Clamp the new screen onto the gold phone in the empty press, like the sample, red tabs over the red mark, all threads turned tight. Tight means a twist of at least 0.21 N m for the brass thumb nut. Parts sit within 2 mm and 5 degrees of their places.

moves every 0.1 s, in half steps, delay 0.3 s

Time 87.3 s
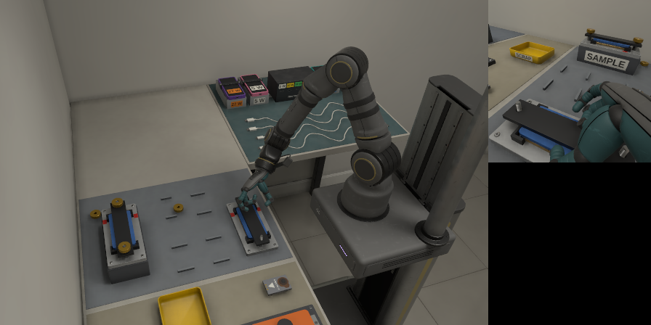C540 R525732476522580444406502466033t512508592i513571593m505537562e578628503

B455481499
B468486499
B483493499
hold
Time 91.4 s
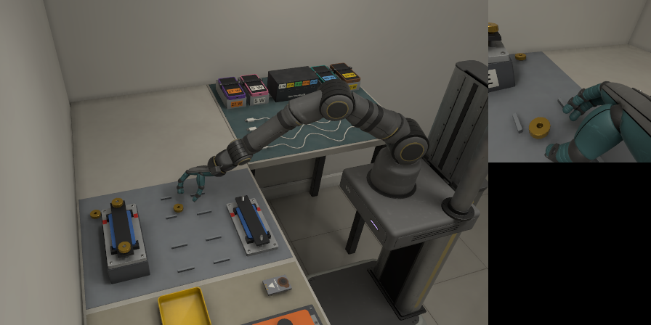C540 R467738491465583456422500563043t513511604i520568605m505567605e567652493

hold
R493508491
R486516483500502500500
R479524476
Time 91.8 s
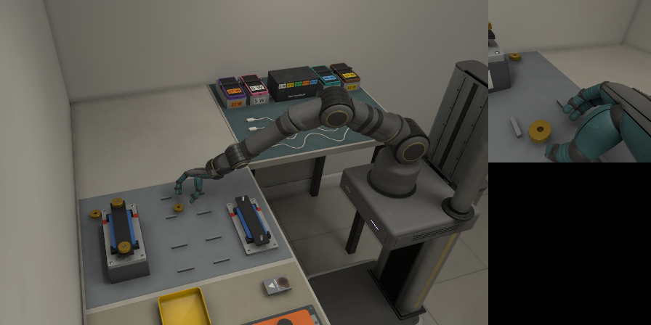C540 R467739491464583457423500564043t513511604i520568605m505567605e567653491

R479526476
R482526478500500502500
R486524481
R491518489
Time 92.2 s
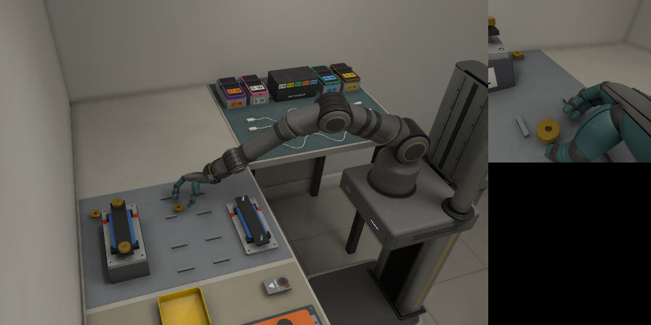C540 R464742488464583458424500565043t513511604i520568605m505567605e565658488

hold
hold
Rt500503500i500497500m500498500
Rt500508500i500492500m500492500
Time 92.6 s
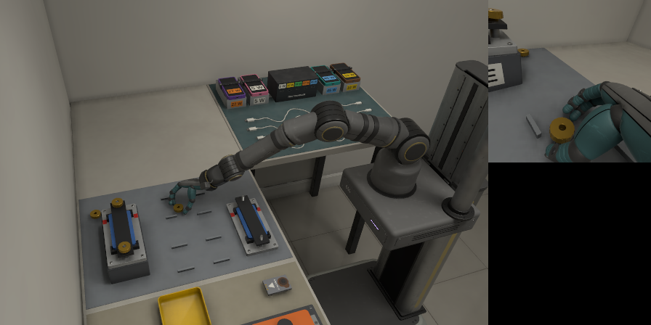C540 R462745486463583458424499565043t513511604i520568605m505567605e564662486

Rt500512500i500488500m500489500
Ri500490500m499489500
Rt500503500i500499500m499499500
Rt501507498i499498499m499499499
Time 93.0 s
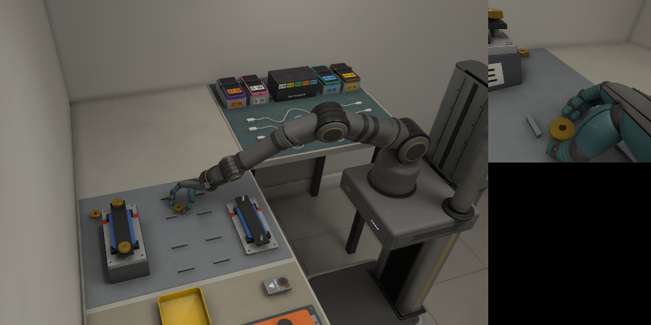C540 R462745486462583458424498565031t513518604i520561605m506562605e564662486

Rt501512497i499495499m499497499
Ri499494498m499496499
R502502502t501511497i499492498m499494499
R502498502m500493499
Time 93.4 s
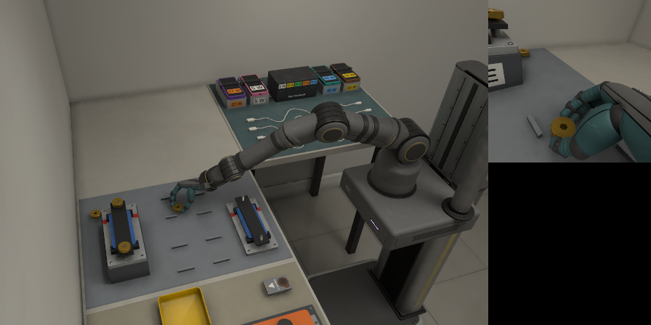C540 R462745485463583458424498565025t513522604i520559605m506560604e564662486

R502490502
R502480500m500494499
R500468500t501507498i500495499m500497499
R500464502
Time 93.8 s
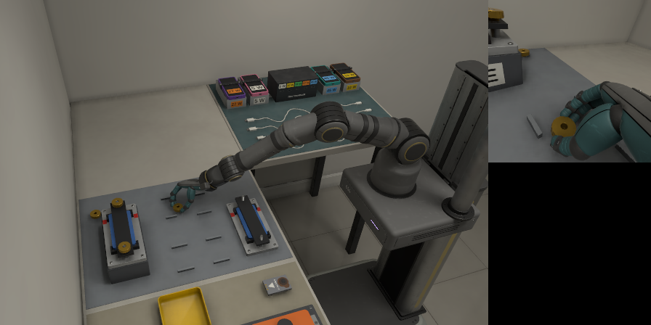C540 R462745486463583458424499565024t512522604i520558605m506559604e564661486

R500466502
R500478500
R500488500
Rt501510498i499494499m499496499
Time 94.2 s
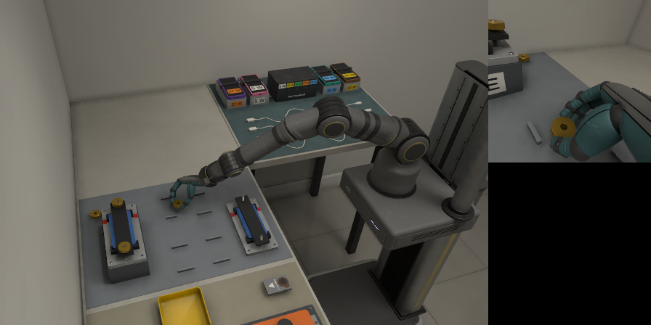C540 R462739486463583458424499565024t512521604i520558605m506559604e565658488

Rt501511498
Rt501512498m500495499
R502496500i499493498
R510484495500496500500t501512497i499492498m500494498
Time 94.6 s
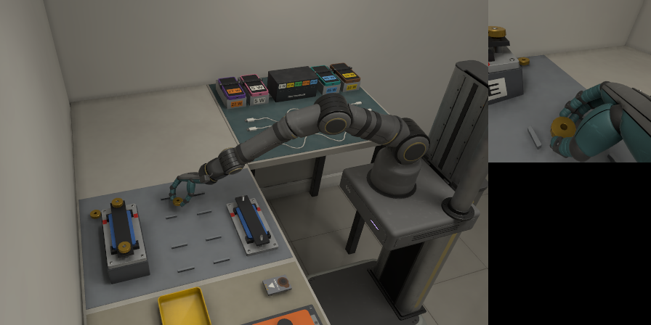C540 R462738485463583458424499565024t512522604i520558605m505559605e566657488

R525468487502492498500
R550458475502484498500
R574456460504480498500
R595462448504476498500
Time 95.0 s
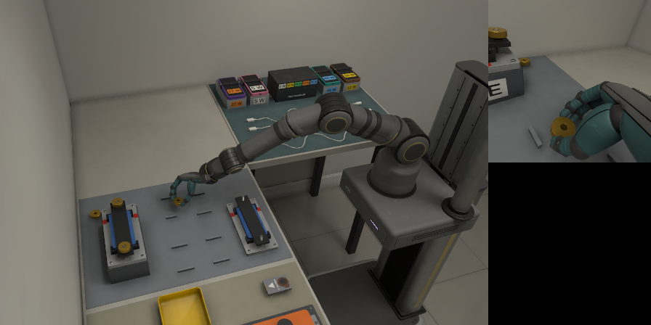C540 R463736485464583457423499563023t512522604i520557605m505558605e567654488

R606470439504474498500
R612478436504472498500
R614484436504472496500
R614488436504472496500e566448477
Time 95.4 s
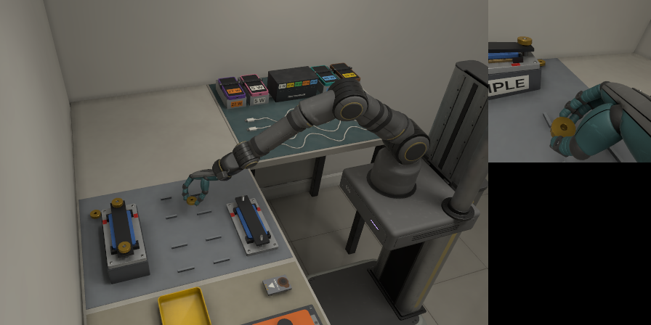C540 R478729477470584455415499553023t512522604i520557605m505558604e576642486

R614492436504472496500e564456479
R614498434504472498500
R614502436504472498500
R607506441504474498500
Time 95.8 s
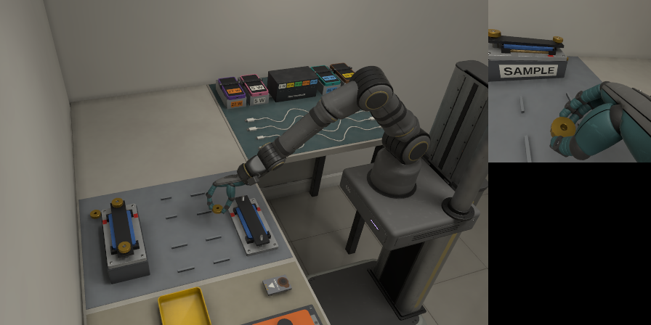C540 R498727466479586453408499538023t512522604i520557605m505558604e587632482

R597510446502476498500
R574514458502482498500
R553516468502486498500t501509498i499495499m500497500
R529512485
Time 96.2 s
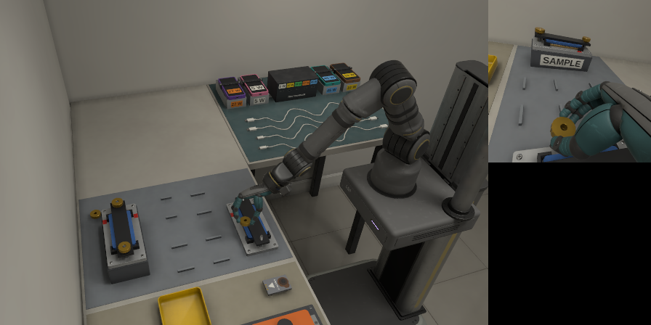C540 R517727455487587452403499524023t512522604i520557605m505558604e597627479

hold
Rm500496499
hold
hold
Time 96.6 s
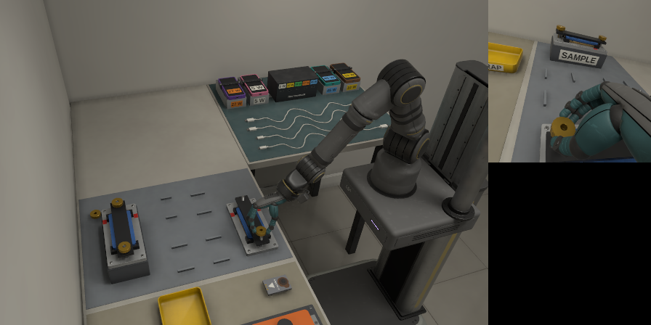C540 R524730451491587452402499518024t512521604i520558605m505559605e600627478

R500500500
R500504500502500502500
R502510500504500504500
R502514500
R500514500
R500514502
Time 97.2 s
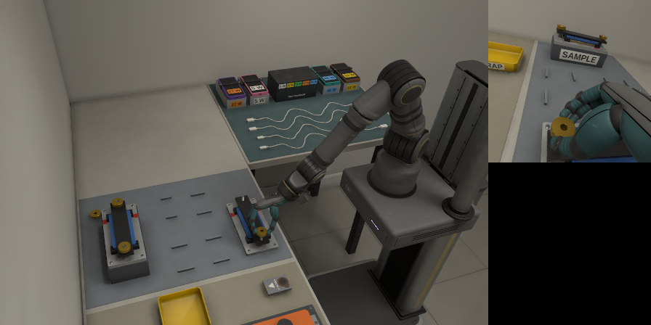C540 R524731451490588454402498518024t512521604i520558605m505558605e600627477

R498514502502498500500
R500512500
R498510500
hold
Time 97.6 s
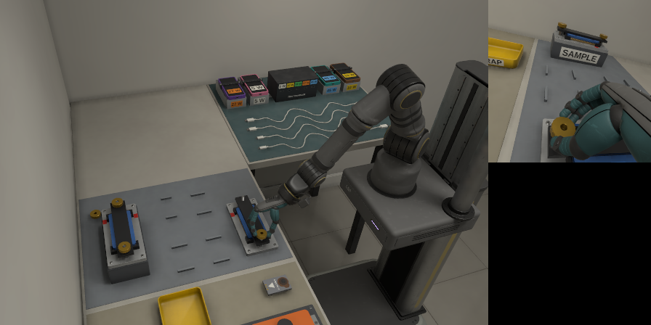C540 R524733451490588454402498517024t512521604i520558605m505558605e598628475

hold
Rt501510498i499494499
Rt501512497i499493498m500495498
Rt501513497i499492498m500494498
R498502500506498499500t501507498i499496499m500497499
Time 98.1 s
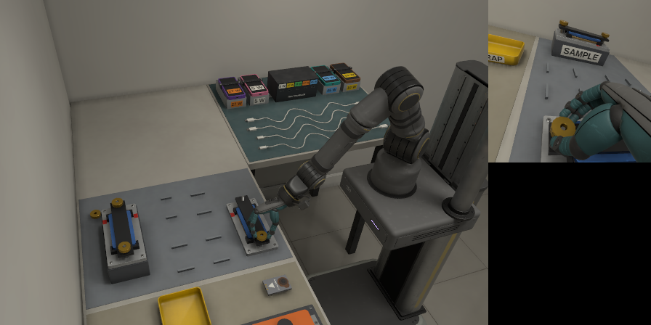C540 R524734451490589455401497517023t512521604i520557605m505558605e598629474

R498500498518490498500t501500500i500501500m500500501
R498500496530482499500t500499500m500501500
R498498496538478498500t499499500i500502500m500502500
R497498494540476498500t499498500i500502500m500503500
R497498494542476498500t499497500i500503500m500504500
R498498496542476498500t500491500i500508500m500508500
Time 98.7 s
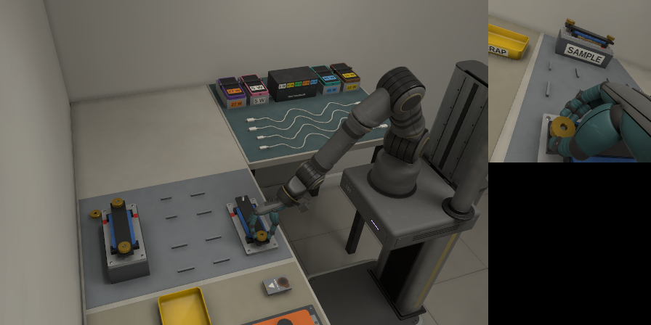C540 R524735451494594467400496508027t513520604i520559605m506559605e599629473

R498500496542476498500t500492500m500506500
R489498489534476499500t500495500
R474498479522474498500
R467498471508472499500
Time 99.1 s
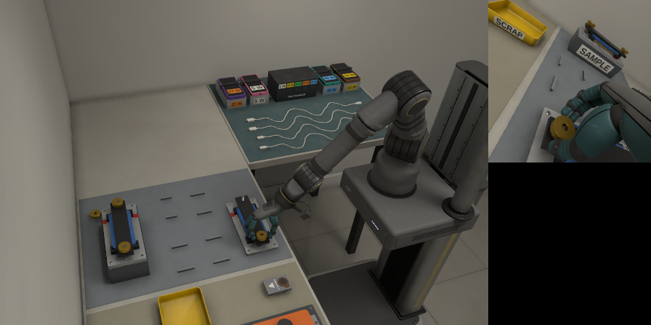C540 R524735451498600491400498493040t512513605i520566605m506566605e602630469

R469498473502470500500
R472498477498470500500t501502500
R470498483498470500500t501507500
R467500493498470500500t500509500
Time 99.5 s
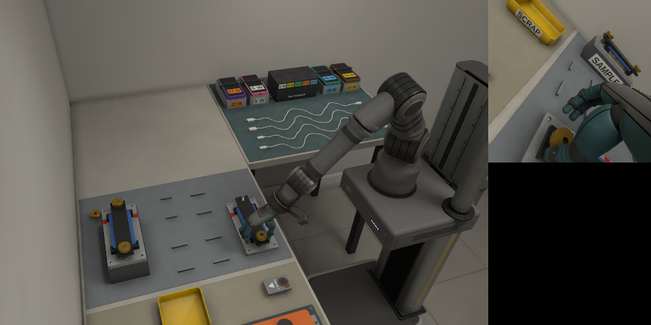C540 R520735447500600501403500475050t513504604i520567605m506567605e597631472

R470500503498470500500t497511500
R477500514498470500500t494510499
R486500524498470500500t491509499
R499500526498470500500t489503499
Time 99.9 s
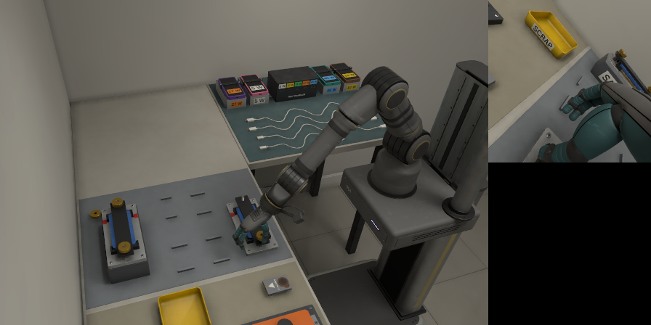C540 R516734444500600500408500460046t520508605i520567605m506567605e589632481

R513502527500470500500t491498500
R524502522500470500500t493494500
R529502513500470500500t496492501
R532502503498470500500t499491501
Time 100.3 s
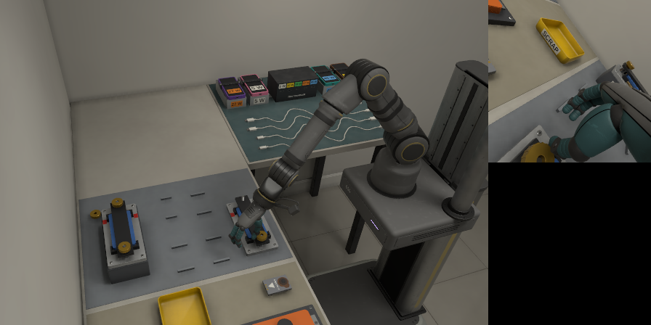C540 R514734448500600500417500445034t511520603i520567605m506567605e583633495

R531500493498470500500t502491501
R530500483498470500500t505492501
R528500475500470498500t507494501
R519500470500470498500t509498501
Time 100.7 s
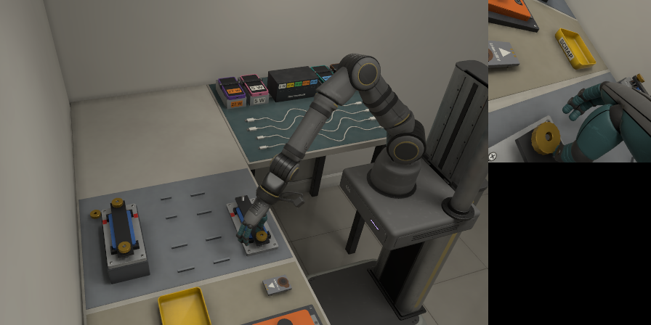C540 R519734449499600500428499431042t505513604i520567605m506567605e581635507

R511500469500470498500t509502501e471548547
R501500470498470500500t508506501e468556543
R491500471498470500500t506509500e466562540
R483500476498472500500t503511500e465566534
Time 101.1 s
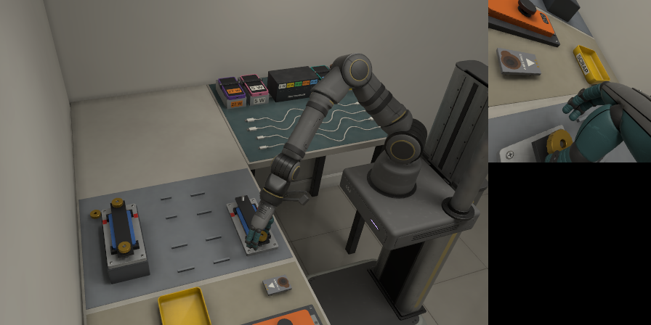C540 R523734445500600500441500419052t511502604i520567605m506567605e578641515

R478500482500472500500t499512500
R475500494500472500500t496510500
R479502506500470500500t494507500
R486504520500470500500t492503500
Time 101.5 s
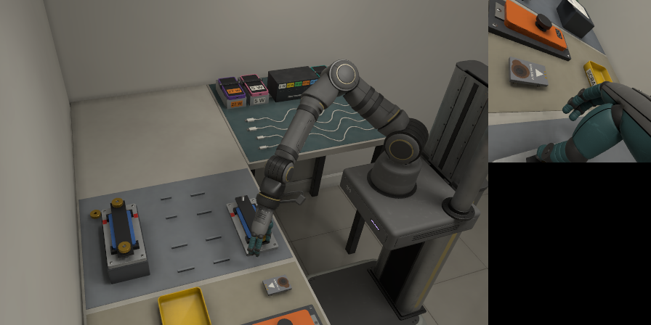C540 R522734441500600499456499410045t521509605i520568605m506567605e572651521

R495504527500468498500t491499500
R503504532500470498500t490495500
R511504531500470498500t492489500
R523506524500470500500t495486501
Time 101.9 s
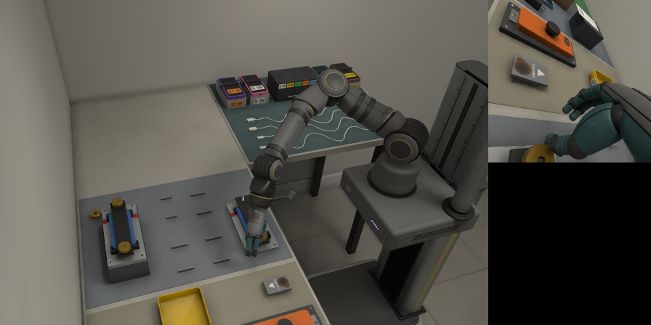C540 R519734442499600499472499404032t517523604i520568605m506567605e570661526

R530504517500470500500t500484501
R530506517500474500500t503486501
R523504526t506491501
R511504529t506496500
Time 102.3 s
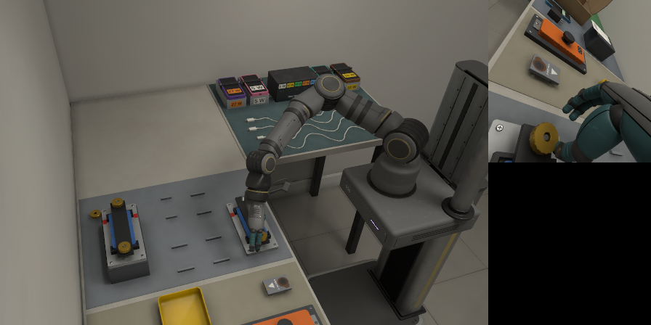C540 R521734447499600499490499401041t505513603i520568605m506567605e570666531

Rt504503500
Rt502505500
Rt501505500
hold
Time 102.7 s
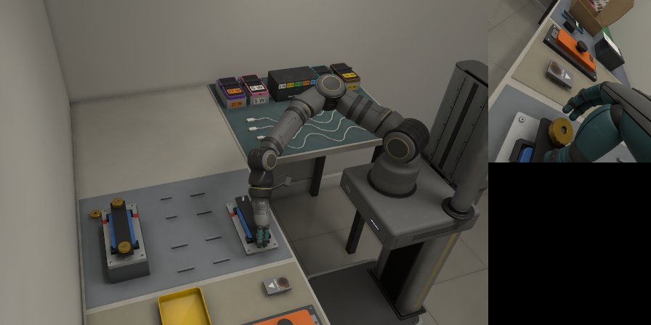C540 R524735451499600499497499400049t512505604i520568605m506567605e572668535

Rt500502500
R505498489502500498500
R513496473
R518496460
R518496458
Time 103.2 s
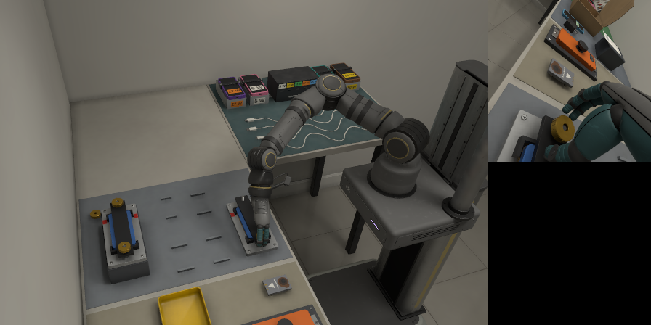C540 R524735451500600499497499400044t513510604i520568605m506567605e572668534

R508498463e488500479
R498498462t500507500e486506477
R484498465t499510500
R473500473t496512500
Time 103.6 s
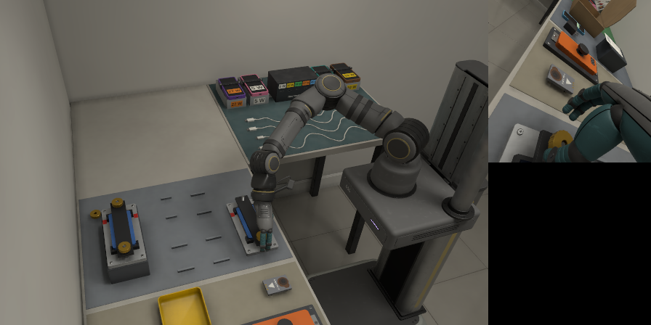C540 R527734445501600500497500400051t513504604i520568605m506567605e570666531

R467500489500500500500t492512500
R464502506t491510500
R470502521t489504500
R479502532t490499500
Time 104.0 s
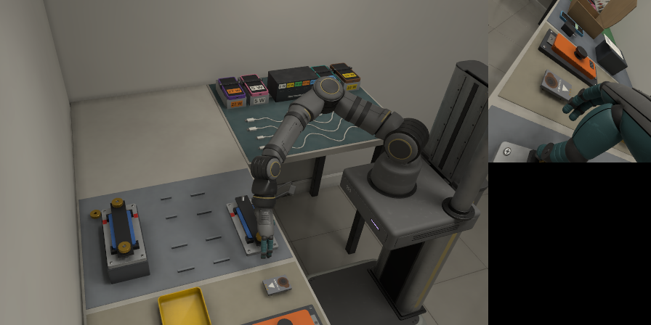C540 R525734440501600500496500400044t522510604i520568605m506567605e567667526

R492502537t492495500
R505502534t495491500
R519502526t499488501
R528502517t503487501
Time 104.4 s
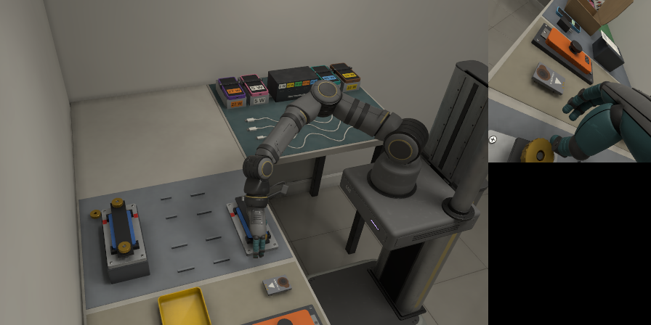C540 R521734443501600500496500400032t510523603i520568605m506567605e568669528

R531502505t506489501
R531500493t509493501
R524500481t511498501
R515500472t510503501
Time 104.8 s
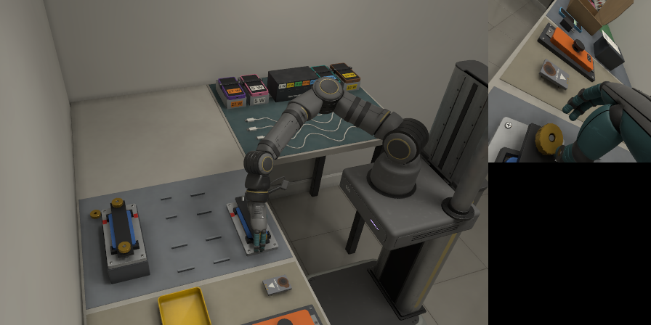C540 R523735447500600500496500400044t503510603i520568605m506567605e570667531

R503500468t508507501
R490498465t504510501
R479498472t501513500
R470500485t497513500
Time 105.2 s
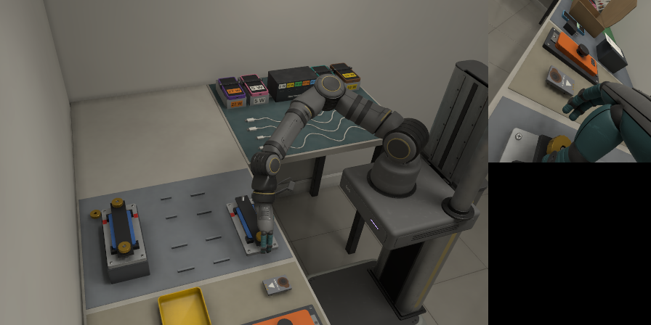C540 R527735444501600500496500400054t514501604i520568605m506567605e569666530

R466500501t495511500
R468502517t493506500
R477502528t491501500
R488502535t489496500e508514523
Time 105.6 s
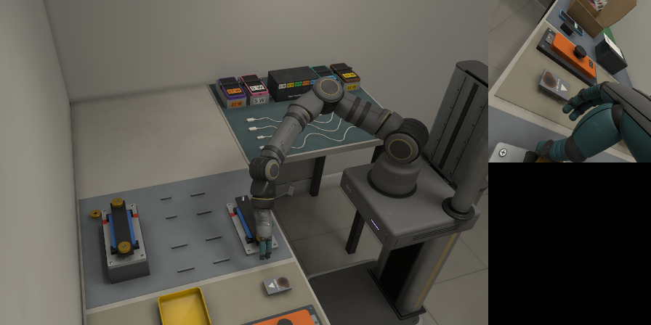C540 R524735440501600500496500400041t523513604i520568605m506567605e567667526

R500502536t489490501
R513504533t491484501
R525504526t496480502
R531504513t502479502
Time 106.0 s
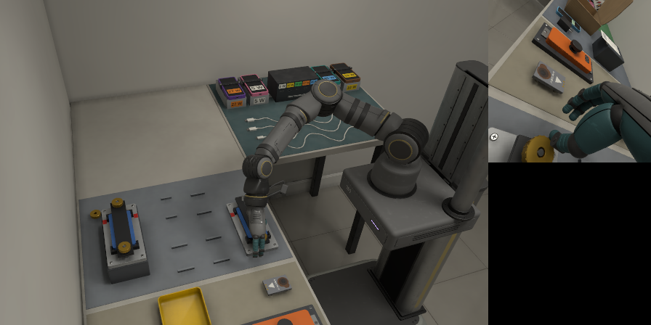C540 R521734443501600500496500400028t513527602i520568605m506567605e568669528

R534502499t506484501
R529500485t510492501
R518500476t510499501
R505500469t509504501
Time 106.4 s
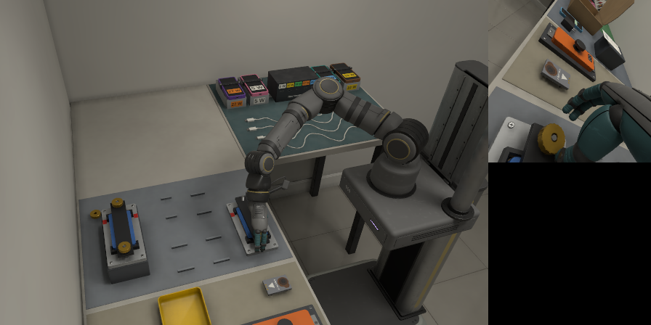C540 R524735447500600500497500400048t502506603i520568605m506567605e570668532

R491500467t506507500
R479500472t502510500
R473500475t498512500
R473500475t496511500
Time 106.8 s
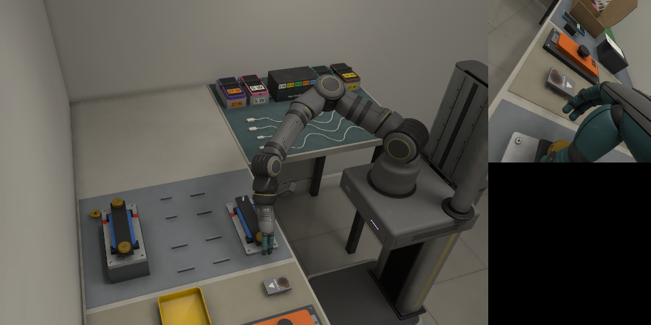C540 R527735443501600500496500400055t516499604i520568605m506567605e569666529

R490500481t493510500
R522500498t491507500
R544500520t493502500
R546498540t495498500
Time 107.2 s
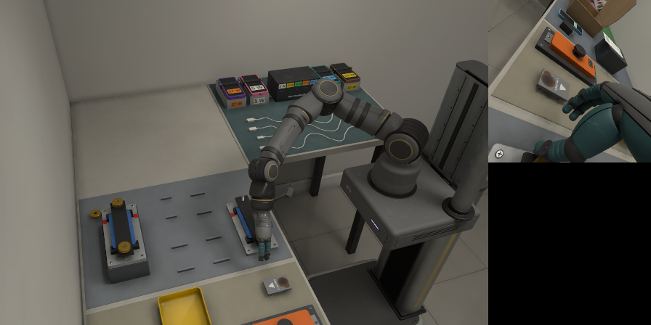C540 R524735438501600500496500400044t521510604i520568605m506567605e566668524

R525500552
R502500556
R479500552e513520533
R462502540
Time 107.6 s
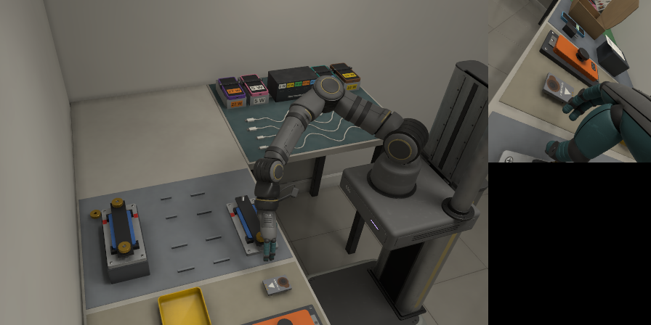C540 R530735443500600500496500400042t513512604i520568605m506567605e570664530

R460502526
R473502513
R488500505
hold
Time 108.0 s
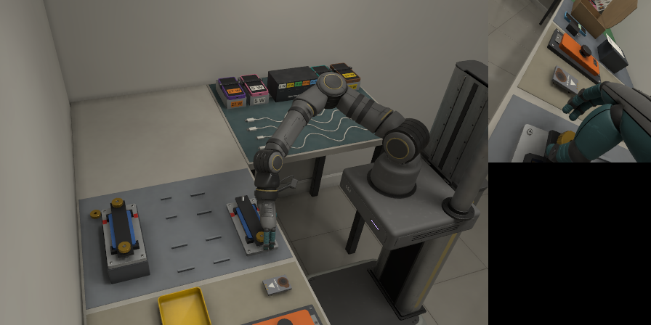C540 R526735450501600499496499400043t512512604i520568605m506567605e572668534

hold
Rt500503500i500497500m500497500
Rt500505500i500495500m500495500
Rm500495500
Rt500504500i500495500m500495500
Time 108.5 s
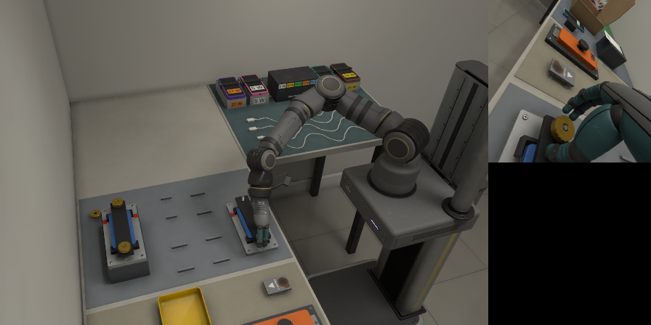C540 R524735451501600500496500400043t512512604i520567605m506567605e571669534

Rt500503500i500495500m500495500
Rt500503500i500495500m500495500
Rt500503500i500495500m500495500
Rt500503500i500495500m500497500
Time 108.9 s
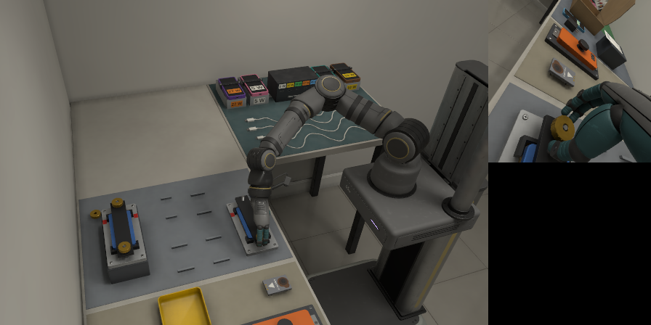C540 R524735451501600500496500400032t513517604i520562605m506561605e571668534

Rt500503501i499500500m500500499
Rt501506499i499497499m500496498
Rt502520494i499490497m499489496
Rt504533486i498482494m499482493
R498498500500506500500t504535484i498480493m499481492
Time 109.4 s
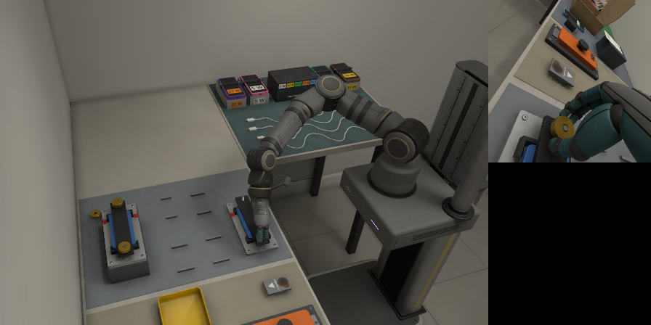C540 R524735451501600500496500400023t513521604i520557605m505557605e571668534

R498498500500542500500t503535483i497479492m499480491
R498500500502582500500t503535483
R500500500502602500500t502533485i497483494m499482492
R500502500500600500500t503536483i497481493m500481492
R500504502500590500500
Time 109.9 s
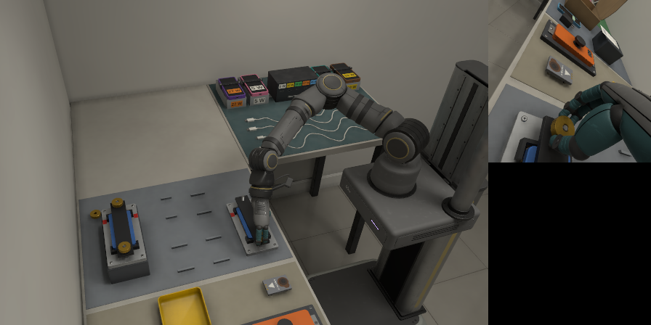C540 R524736451501600500469501405021t514522604i520555605m504556605e573662533

R498502504500576500500t502532485i497484494m502482492
R496500504500566500500t502535483i498483493m502480491
R496498504500558500500
R496498504500554502500
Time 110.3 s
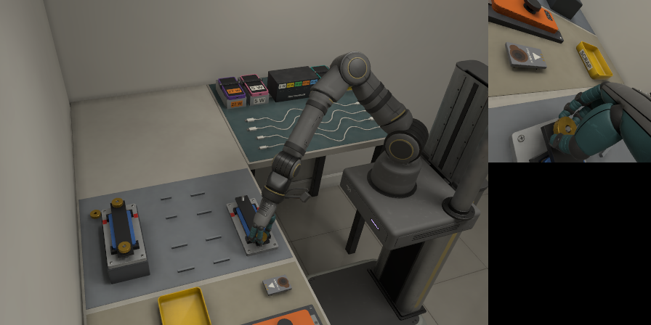C540 R525736450501600500429501429019t514523604i520554605m503556605e582635509

R496498504502552502500t501534483
R497498506502558500500
R497498506502564500500
R497498506502570500500t500534483m504479490
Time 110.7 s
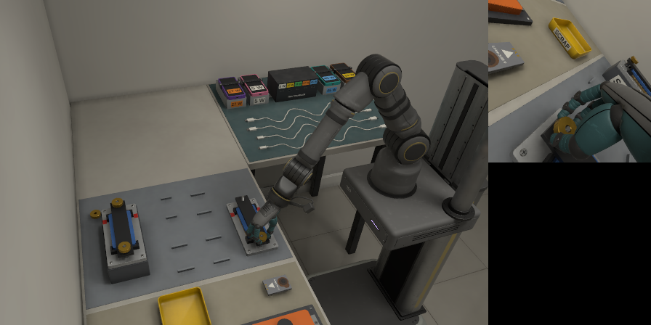C540 R525736450501600499410500456018t515523604i522553604m500555605e592628485

R497498506502576500500
R499498506502594498500e570554382
R498498504502612500500t500535483i495484494m496480491
R501498506504626500500
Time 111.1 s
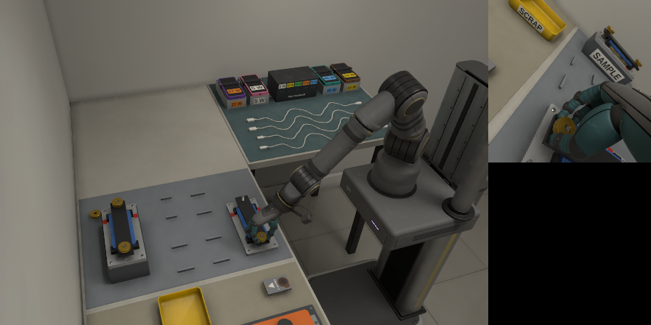C540 R524736450501600499400501500019t513522604i523552604m510557606e602631466

R501498506504624500500
R503498508504602498500t507535483i495486494m498478489
R505498510502574498500
R507498511502554498500
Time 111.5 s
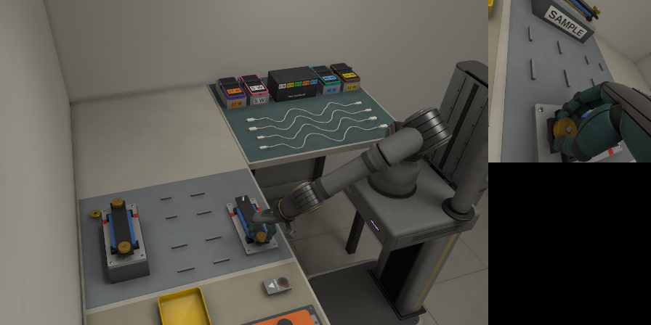C540 R523736450500600499424501565018t506523603i521551604m506558606e611645447

R507498511502548498500t514534483
R509498511502548498500
R509498509502546496500
R509498509502546496500t517534483m493477489
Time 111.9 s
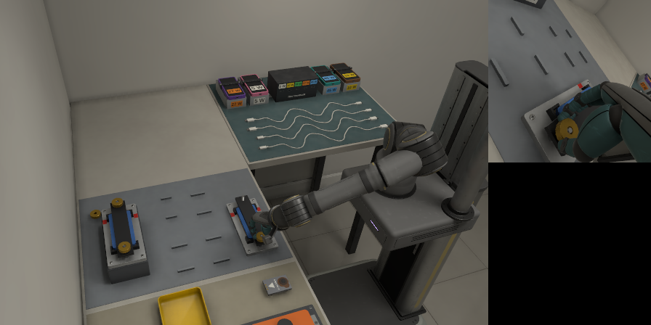C540 R523736450499600499447501585018t503524603i520552604m511558606e609653443

R509498509502546496500
R509498507502548496500t518535483m493476488
R509498507502544496500
R509498505500530496500
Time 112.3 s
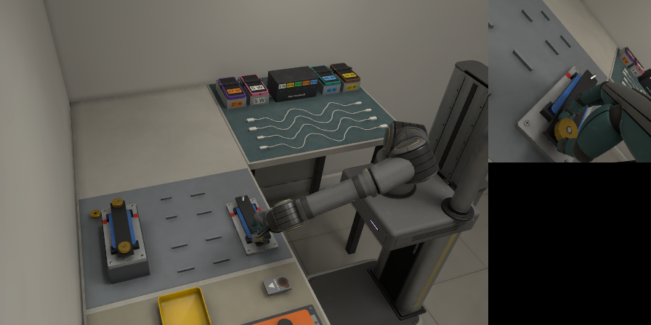C540 R523736450499600499470501596019t504523603i520552604m511558606e605657442

R506500503
hold
hold
R506498501t505527490i499487496m497484493
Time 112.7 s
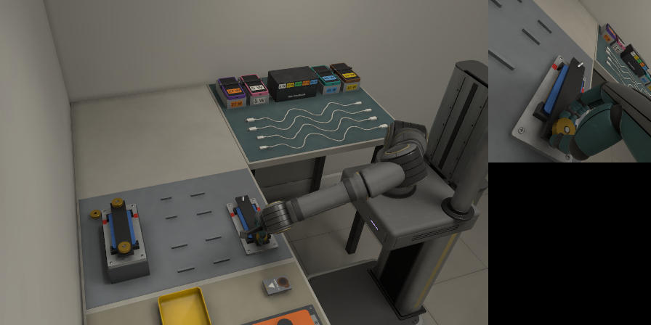C540 R523736451500600499489501599021t514522604i519554605m507557606e601660442

R506496501500502498500t502508498i500496499m499495498
Rt500499500i500501500m501500500
R506494501t500499500i499501500m501501500
R504494502t500498500i499501500m501501500
R504494502t500498499i499501499m500502499
